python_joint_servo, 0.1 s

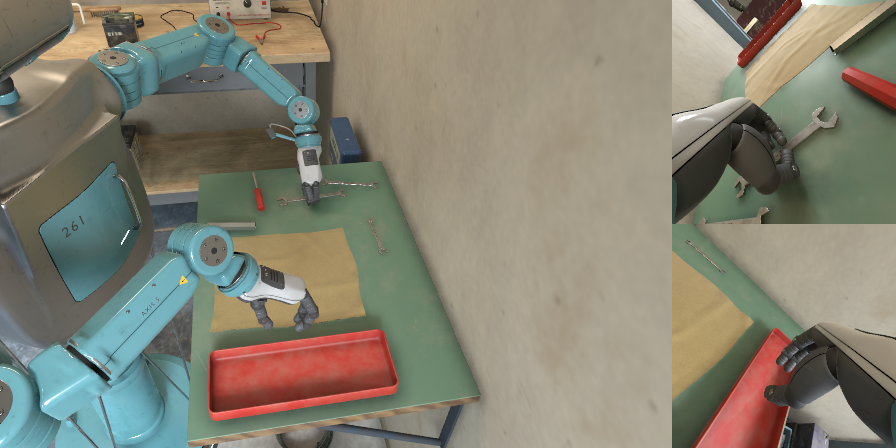R joints 81 30 -74 106 52 -76 49, 521 -60 123, 0 0 -100, 91 42 0, 33, tips 15 23 124, 21 71 125, 4 71 125. L joints 84 84 -104 99 122 -41 -65, 408 397 -5, 0 0 -100, -53 85 0, 2, tips 18 -33 106, 19 -57 107, 6 -44 73. Torso joints 332. Base. Camera 724 -516 788, -19 72 -67, 96 28 3
right.servo_j([1.421, 0.532, -1.296, 1.851, 0.916, -1.333, 0.849])
right.gripper.move(0.033)
right.move_thumb(0.015, 0.023, 0.124)
right.move_index(0.021, 0.071, 0.125)
right.move_middle(0.004, 0.071, 0.125)
left.servo_j([1.466, 1.460, -1.813, 1.721, 2.121, -0.721, -1.131])
left.gripper.move(0.002)
left.move_thumb(0.018, -0.033, 0.106)
left.move_index(0.019, -0.057, 0.107)
left.move_middle(0.006, -0.044, 0.073)
torso.move(0.332)
base.move(0.000, 0.000, 0.000)

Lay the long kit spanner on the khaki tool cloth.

right.servo_j([1.421, 0.531, -1.296, 1.850, 0.916, -1.334, 0.849])
right.move_thumb(0.015, 0.023, 0.125)
left.servo_j([1.469, 1.461, -1.811, 1.721, 2.115, -0.727, -1.125])
left.gripper.move(0.000)
left.move_thumb(0.018, -0.036, 0.105)
left.move_index(0.019, -0.054, 0.106)
left.move_middle(0.006, -0.044, 0.070)
